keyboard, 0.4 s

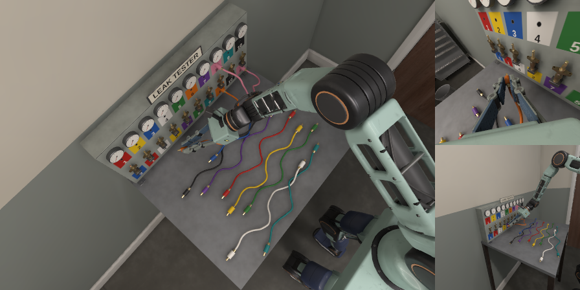R -178 831 322, -81 55 -18, -22 0 98, 13. Base. Camera 938, -9 93 36, 100 10 0

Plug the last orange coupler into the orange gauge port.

> d46 r58 w32 e22 x13
